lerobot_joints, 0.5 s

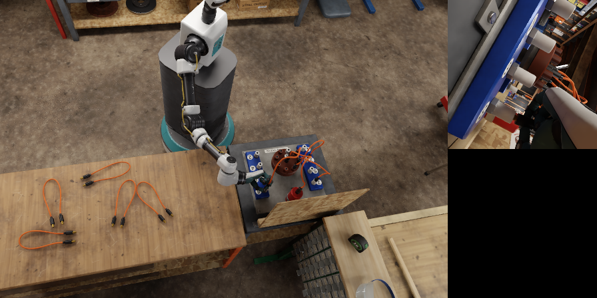R joints 46 40 62 97 -57 -145, 701 -444 947, 98 -8 -20, 8 100 0, 0, tips 16 41 103, 18 63 107, 6 46 63, -10 41 57, -22 41 51. Torso joints 276. Base. Camera 694 -1084 2387, -17 42 -89, 83 55 10
{"j1.pos": 45.5, "j2.pos": 40.2, "j3.pos": 62.4, "j4.pos": 97.3, "j5.pos": -57.2, "j6.pos": -145.2, "grip.pos": 0, "thumb_x.pos": 15.6, "thumb_y.pos": 40.6, "thumb_z.pos": 102.6, "index_x.pos": 17.9, "index_y.pos": 62.6, "index_z.pos": 106.8, "middle_x.pos": 6.2, "middle_y.pos": 45.7, "middle_z.pos": 62.8, "ring_x.pos": -9.7, "ring_y.pos": 41.3, "ring_z.pos": 57.0, "little_x.pos": -21.5, "little_y.pos": 40.8, "little_z.pos": 51.2, "t1.pos": 275.7, "forward.pos": 0.0, "left.pos": 0.0, "turn_left.pos": 0.0}

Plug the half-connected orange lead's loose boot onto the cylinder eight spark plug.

{"j1.pos": 47.1, "j2.pos": 39.2, "j3.pos": 57.0, "j4.pos": 96.7, "j5.pos": -59.0, "j6.pos": -148.1, "grip.pos": 0, "thumb_x.pos": 22.5, "thumb_y.pos": 63.5, "thumb_z.pos": 86.3, "index_x.pos": 24.6, "index_y.pos": 35.1, "index_z.pos": 86.0, "middle_x.pos": 6.2, "middle_y.pos": 44.9, "middle_z.pos": 63.5, "ring_x.pos": -10.7, "ring_y.pos": 42.3, "ring_z.pos": 56.2, "little_x.pos": -21.3, "little_y.pos": 41.2, "little_z.pos": 50.7, "t1.pos": 274.6, "forward.pos": 0.0, "left.pos": 0.2, "turn_left.pos": 0.0}
